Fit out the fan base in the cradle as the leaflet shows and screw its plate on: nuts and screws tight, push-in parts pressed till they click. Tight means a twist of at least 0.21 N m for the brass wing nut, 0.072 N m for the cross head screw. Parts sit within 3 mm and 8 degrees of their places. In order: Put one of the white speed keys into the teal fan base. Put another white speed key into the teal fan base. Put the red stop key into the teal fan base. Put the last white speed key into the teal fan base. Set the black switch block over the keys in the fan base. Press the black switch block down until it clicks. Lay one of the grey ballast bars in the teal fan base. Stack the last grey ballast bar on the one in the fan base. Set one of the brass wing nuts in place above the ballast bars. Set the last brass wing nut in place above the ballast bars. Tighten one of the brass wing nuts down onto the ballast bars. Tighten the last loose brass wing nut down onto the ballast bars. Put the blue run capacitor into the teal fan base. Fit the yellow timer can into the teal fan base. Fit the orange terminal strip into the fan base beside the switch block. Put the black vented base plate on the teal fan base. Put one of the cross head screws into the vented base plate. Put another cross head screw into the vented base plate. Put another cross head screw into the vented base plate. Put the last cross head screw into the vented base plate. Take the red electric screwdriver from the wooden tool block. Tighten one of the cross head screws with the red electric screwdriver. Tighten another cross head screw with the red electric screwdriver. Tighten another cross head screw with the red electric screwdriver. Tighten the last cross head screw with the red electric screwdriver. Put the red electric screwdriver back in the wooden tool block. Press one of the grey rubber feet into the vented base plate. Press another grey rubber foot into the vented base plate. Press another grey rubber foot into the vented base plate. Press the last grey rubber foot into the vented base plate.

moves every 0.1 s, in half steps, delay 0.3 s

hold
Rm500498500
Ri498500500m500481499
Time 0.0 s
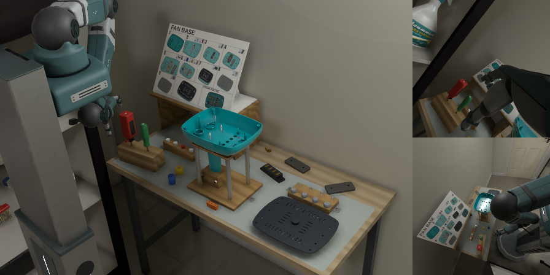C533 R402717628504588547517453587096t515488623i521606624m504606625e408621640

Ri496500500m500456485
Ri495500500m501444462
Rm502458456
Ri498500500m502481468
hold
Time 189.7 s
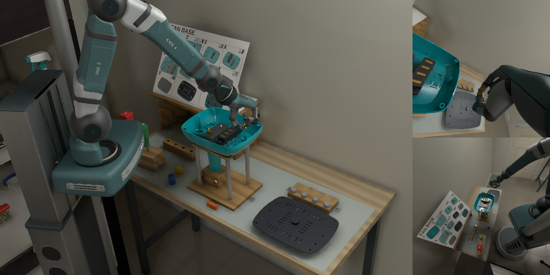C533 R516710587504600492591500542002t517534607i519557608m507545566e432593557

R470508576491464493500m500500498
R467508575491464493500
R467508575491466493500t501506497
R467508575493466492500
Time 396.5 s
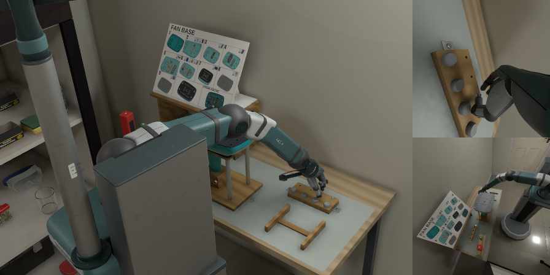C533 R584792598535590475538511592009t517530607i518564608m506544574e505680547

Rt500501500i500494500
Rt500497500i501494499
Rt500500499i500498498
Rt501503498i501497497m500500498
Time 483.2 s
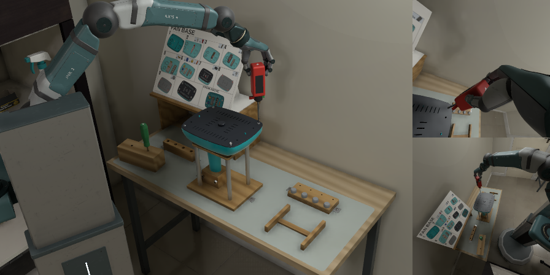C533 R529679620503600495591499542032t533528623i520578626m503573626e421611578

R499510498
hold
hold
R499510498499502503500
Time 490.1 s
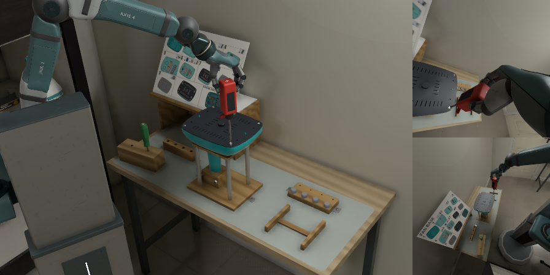C533 R503676592501600495596501529037t517522625i521573626m504575626e395594564

R498504501
R497504499
R499504498
Rm500490497
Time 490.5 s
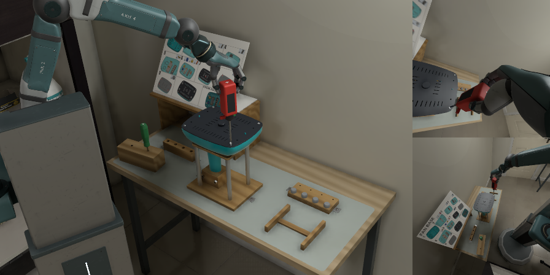C533 R503678592501600495596501529037t517522625i521573626m504575626e396594564

R500502500
hold
hold
R500508500
R500514500
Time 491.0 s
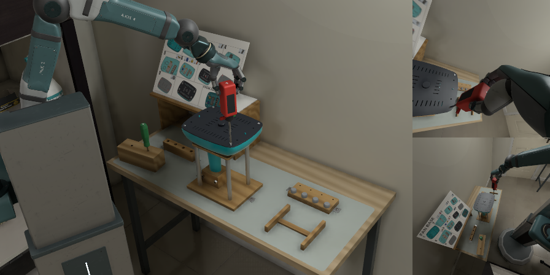C533 R503678592501600495596501529037t517522625i521573626m504575626e396594564

R500516500
R500518500
hold
hold
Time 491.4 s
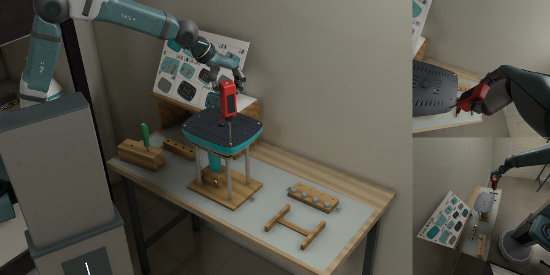C533 R503678592501600495596500529037t517522624i521573626m504575626e396594564

R499518498
Rt503533488m500491498
hold
Rt507532488
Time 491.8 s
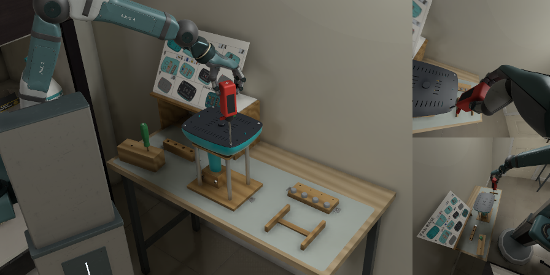C533 R503678592501600495596500529037t517522624i521573626m504575626e396594564

Rt513531489i499485497m500490498
hold
Rt508529490
Rt501525491m500494499
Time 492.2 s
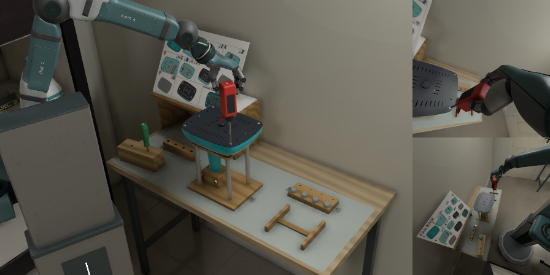C533 R503679592501600495596500529036t520524624i521574626m504576626e396594564

Rt495523492m501496499
Rt490522493i501487498
hold
hold
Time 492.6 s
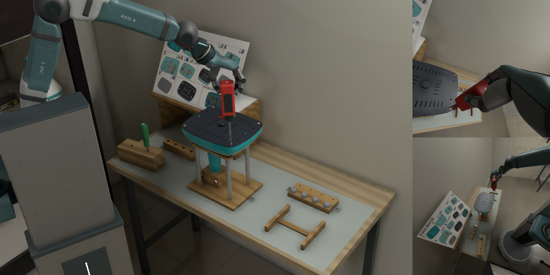C533 R503679592502600495596500529032t534528622i520576626m504572625e396594564

hold
Rt502521492
Rt504521492
Rt504521492
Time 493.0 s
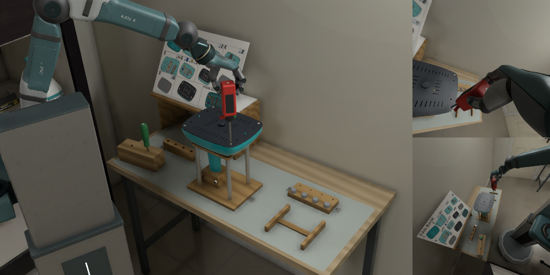C533 R503679592502600495596500529034t528528623i521578626m504576626e396594564

hold
Rt496520494m500495499
Rt492519494
hold
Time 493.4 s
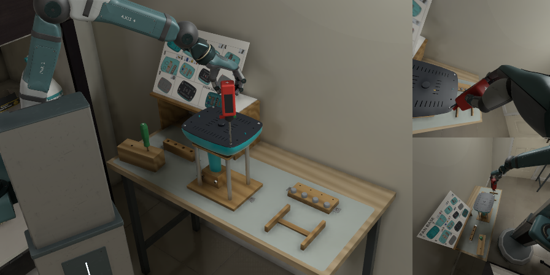C533 R503679592502600495596500529032t534529622i521578626m504574625e396594564

R499510498
R499510498501502502500
hold
hold
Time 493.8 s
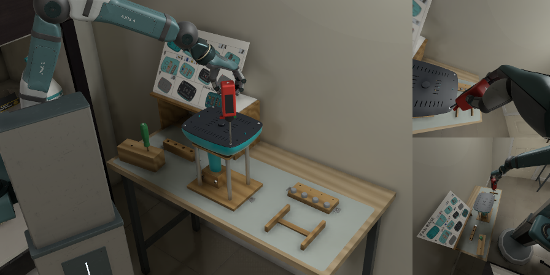C533 R503679592502600495596500529034t530528623i520578626m504575626e396594564

hold
R499508498
R499508498501502502500
hold
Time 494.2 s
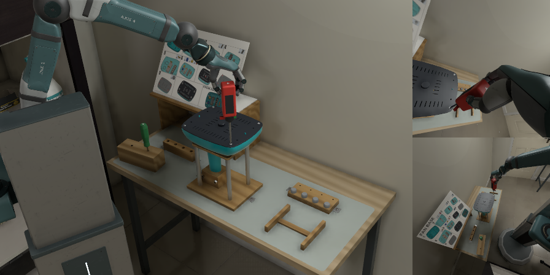C533 R503680591502600496596499528034t529528623i520578626m504576626e396594564

hold
R499508498
R499508498500502504500
hold
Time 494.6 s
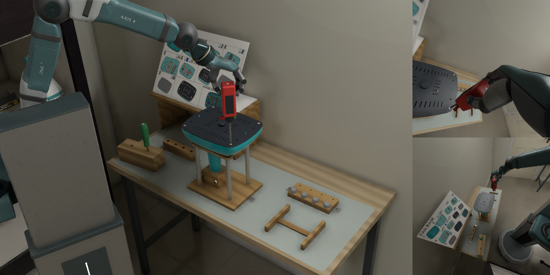C533 R503680591502600496596499527034t529528623i521578626m504576626e396594564

R499508498501502502500t508520493
Rt514521492i499486498
R500498500500500500500i499487498m499489498
Rt517521491i499488498
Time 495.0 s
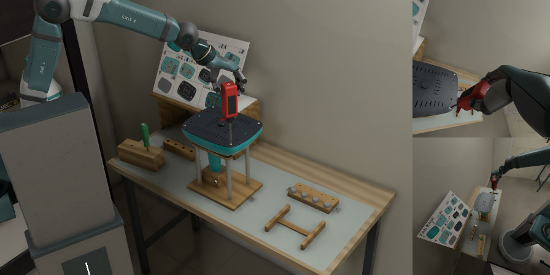C533 R503680591501600496596500527037t520527623i522578626m505580626e396594564

Rt517522491
Rt517522491
hold
R503500490501502502500t494506499i498493498m499495498
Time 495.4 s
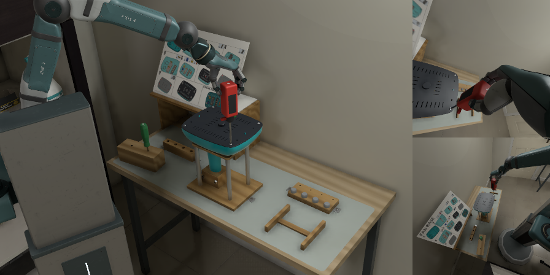C533 R503680593502600496596500529038t521526623i523577626m505580627e396594564

R500498489496500501500t495517496i498485497m499491497
R500496489494496502500t497527491i498478495m499487496
R500494494496494500500t502530490
R499492503495492498500m500489497
R497490508495492498500i499481496
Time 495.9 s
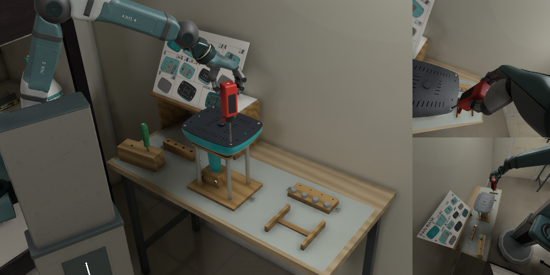C533 R503680593501600494595501530038t518524624i522576625m505579626e396594564

R496488506495492498500
R499488503t503530489
R500490500
R500494500
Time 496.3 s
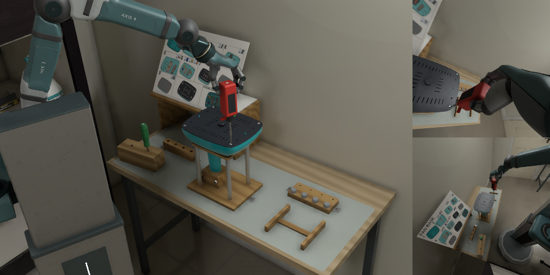C533 R502678593502600491593502536037t517525624i521575625m504578625e396594565

hold
hold
R474484517500496500500
R447470536499490503500
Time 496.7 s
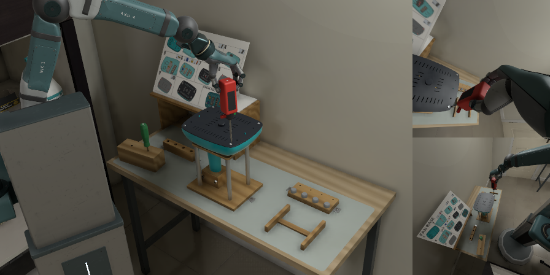C533 R502677593503599489593502538037t519525624i521576626m504578625e395594565

R425466551500486500500
R415474557500484500500
R411484558501482502500
R410490561501482502500
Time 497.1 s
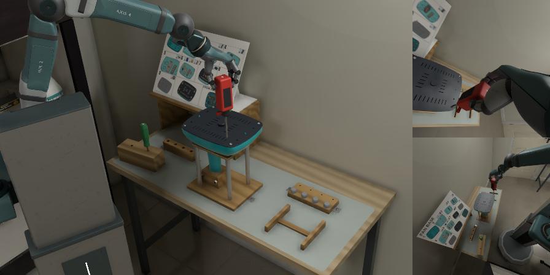C533 R497674597502599489591502541037t519525624i521576626m504578625e391592564

R408494562501482502500
R406496562503480501500
R407500564503478501500
R408504566501478502500
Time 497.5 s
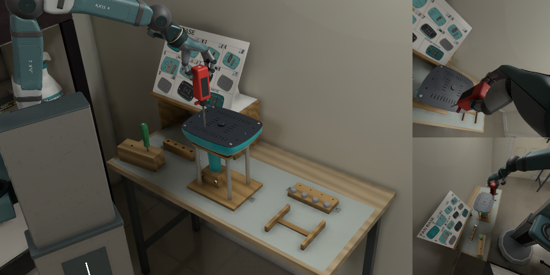C533 R479671608504599490585502552037t519525624i521576626m504578625e378589562

R408508566501476502500
R409512568503476501500
R409516570503476501500
R409520570503474501500
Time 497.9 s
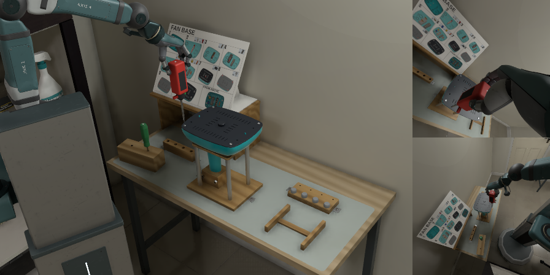C533 R460671621505600491576502565037t519525624i521576626m504578625e368589558

R412526571501474502500t502530489i499479495m500490498
R412530571501474502500
R414532570501474502500
R416536570501476502500
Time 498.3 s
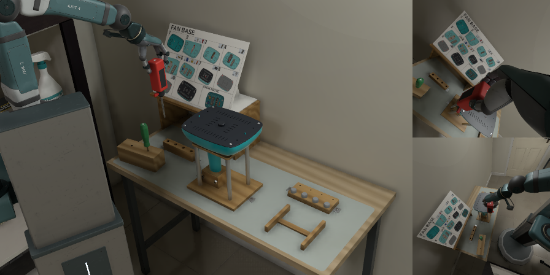C533 R442674634506600494563501578037t519525624i521576626m504578625e365589556

R418540571503476503500
R421546572503478503500
R427554572501480504500
R433560569501482502500
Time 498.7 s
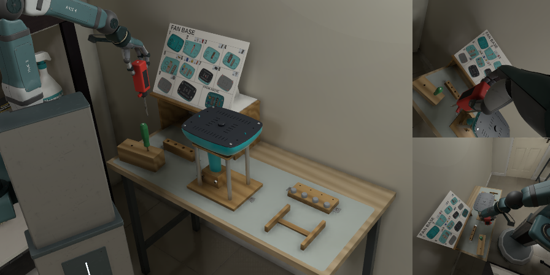C533 R425681648506600495547502588037t520525624i520576626m503578626e367589558

R443570568503484501500
R452578564503488503500
R462588556501492504500
R471594546501494502500
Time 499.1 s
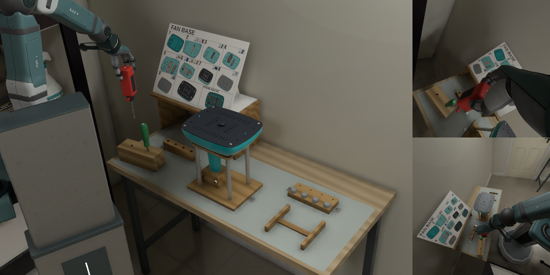C533 R410695664505600496532502595037t520525624i520576626m503578626e373590573

R478598537503494501500
R485598527
R489584517
R495564509502498499500
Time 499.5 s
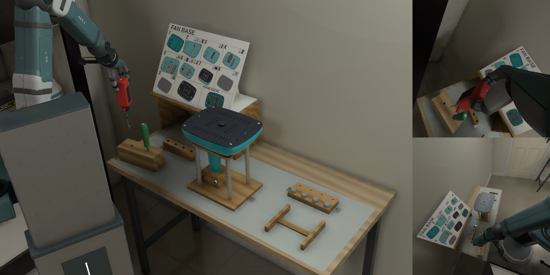C533 R403711673504600497526502596037t520525624i520576626m503578626e377595588

R497534503
hold
hold
hold
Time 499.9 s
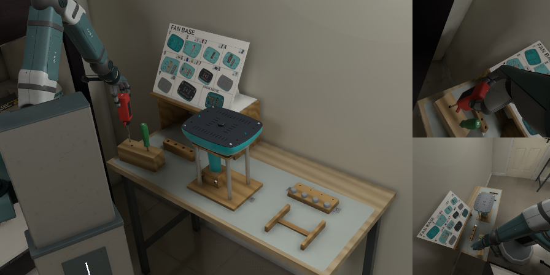C533 R401729677504600498524501597037t520525624i520576626m503578626e381603603

hold
hold
Rt500530489i500479495m501491498
hold
hold
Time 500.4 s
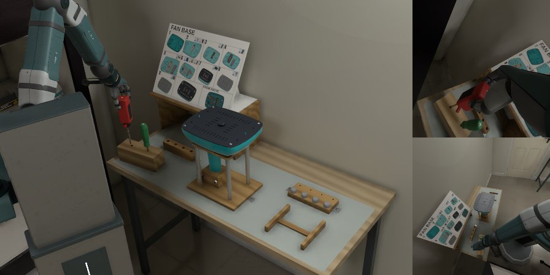C533 R401730678504600498524501597037t520525624i520576626m503578626e381604604

R503502501
R503504501502500499500
R503506501
R500508500
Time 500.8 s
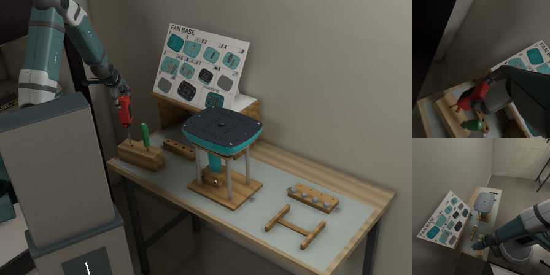C533 R401730678504600498524501597037t519525624i521576626m504578626e381604604

R500510500
R500512500
hold
hold
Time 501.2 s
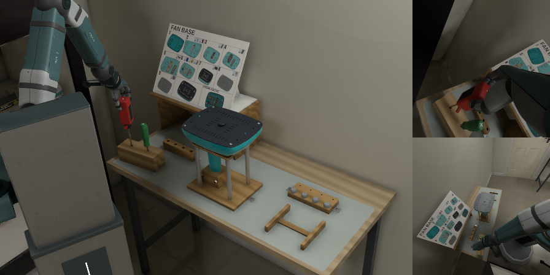C533 R401732678505600499524500597037t519525624i521576626m504578626e382605605

hold
hold
hold
R500512500
R500526500
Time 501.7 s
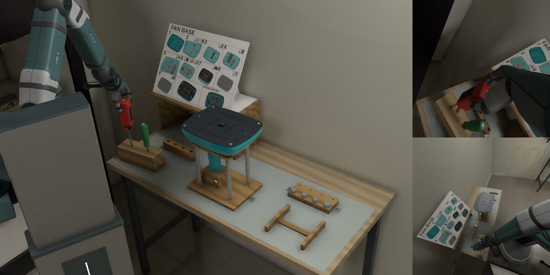C533 R401734678505600499524500597037t519525624i521576626m504578626e382606606

R500538500
R500554496t499528491m500489497
R500568494
R503542501
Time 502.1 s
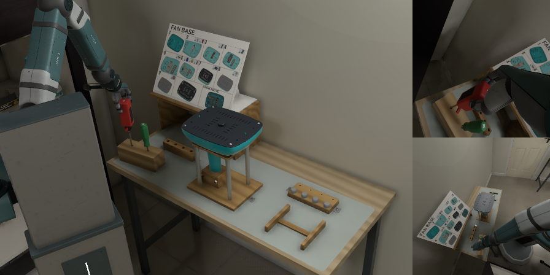C533 R402735679505600500524499597037t518526624i521576626m504579626e383607608

R499522498
R499514498
R500508500
Rt501529489m501489497
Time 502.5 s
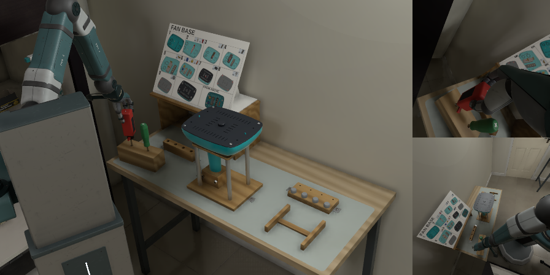C533 R401746678505600499524500597037t517525624i521576626m503578626e385613615

hold
R502498499
R503500501t500522493i500484497m500492498
R500500500t500508498i500495499m500497499
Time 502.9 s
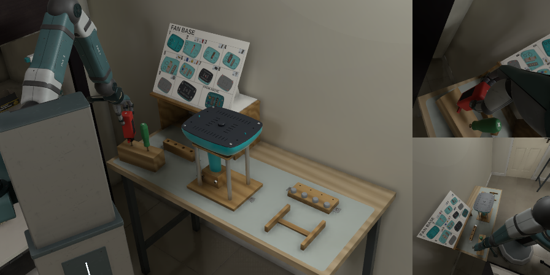C533 R401748678505600499524500597037t517525624i521576626m504578626e385615616

Rt500499500i500501500m500501500
Rt500497500i500503500m500503500
Rt500495500i500505500m500505500
Rt499487500i500509500m500509500
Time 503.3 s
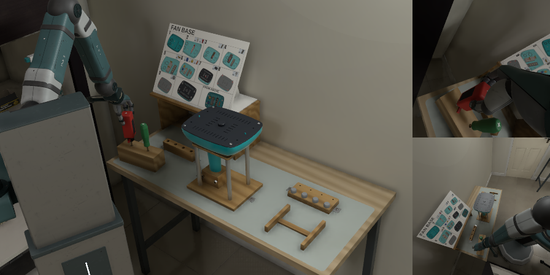C533 R401748678505600499524500597038t517524624i521577626m504579626e385615616

Rt498488500i500506500m500504500
R499494498t498492500i500501500m500499499
R500486500t499498500m500496499
R500468500i500497500
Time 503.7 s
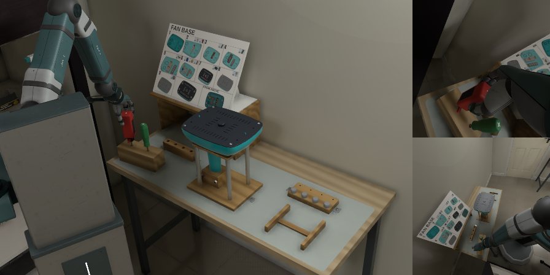C533 R401748678505600499524500597054t517516624i521584626m504586626e385615616

R500450500
R500442500i500499500
R500446500
R500466500
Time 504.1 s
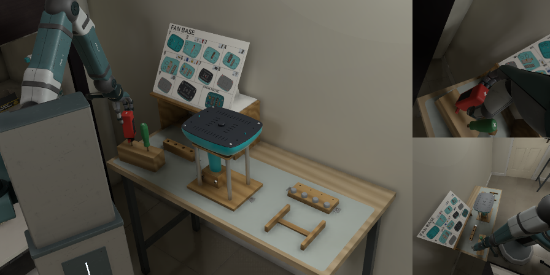C533 R401743678505600499524500597057t516511624i521583626m504583625e385612614

hold
hold
hold
R502476499500502500500t500505500i500495500m500495500
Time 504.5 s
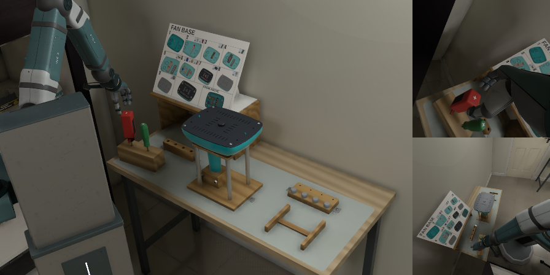C533 R401734678505600499524500597056t516511624i521582626m504583625e382606607

R502450499501502502500
R507432497501506504500i500495500m500495500
R513428495502510506500t500504500i500496500m500495500
R516434496502512506500t499500500i500499500m501500500
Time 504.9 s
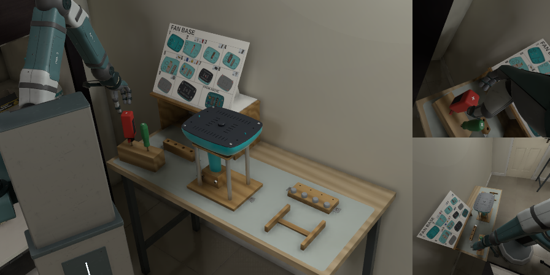C533 R402731678504600499525500597052t516513624i521580626m504581625e382605605

R512446497500510506500t500508499i500494499m500498500
R508468499t500502500i500499500m500498500
Rt500507499i500495499
R502500499500500500500t500499500i500501500m500499500
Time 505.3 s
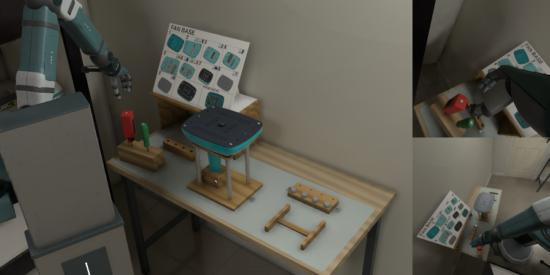C533 R404717677501600500532499595044t515517624i521576626m504577625e379598595

hold
B499500501
R500500500 B494500508
B484500521
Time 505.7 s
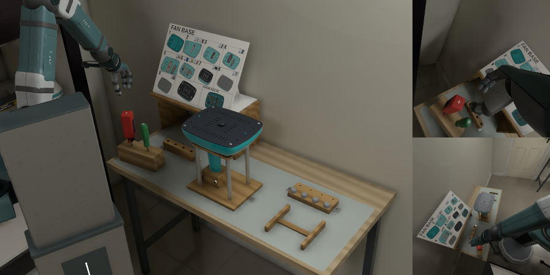C533 R404714677500600500533500594037t515521624i521572625m504574625e379597592

R499498498 B473499536
B462498549
B453498560
R499500498 B447497567
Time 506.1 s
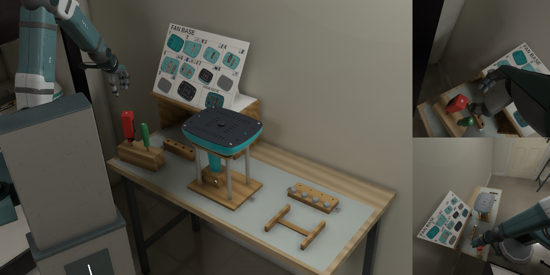C533 R401715675500600500529500596039t515520624i521574625m504574625e379597590

B444496573
B443496574
B445496570
B449497564
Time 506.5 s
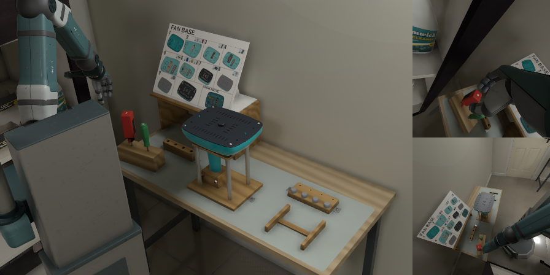C533 R385714657500600500508500600039t515520624i521574625m504574625e382597569

B456497556
B464498545
B474499532
R499502503 B486499516
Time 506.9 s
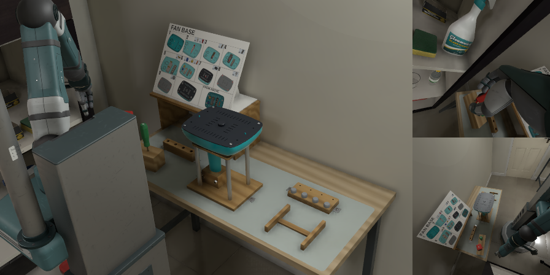C533 R376714641500600500491500600039t515520624i521574625m504574625e387597555

R501502504 B493500502
B490500487
B479500472
B467501457
